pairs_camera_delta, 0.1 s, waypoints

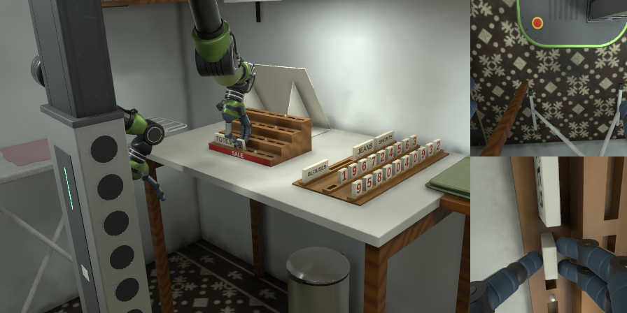R 17 -56 1633, 20 87 45, 69 -45 57, 11, tips 0 -14 145, 12 15 147, -12 14 147. L -310 150 1546, 9 94 34, -85 25 -47, 126, tips 0 75 145, 12 -74 147, -12 -74 147. Base. Camera 1398, -7 -94 -33

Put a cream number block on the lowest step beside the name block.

R: position x=+0 y=+0 z=+0 grip=+2 thumb thumb_x=+0 thumb_y=-2 thumb_z=+0 index index_x=+0 index_y=+2 index_z=+0 middle middle_x=+0 middle_y=+2 middle_z=+0 | L: position x=+0 y=+0 z=+0 rotation rx=+0.2 ry=-0.3 rz=-0.3 | base forward=+0 left=+0 turn_left=+0.0
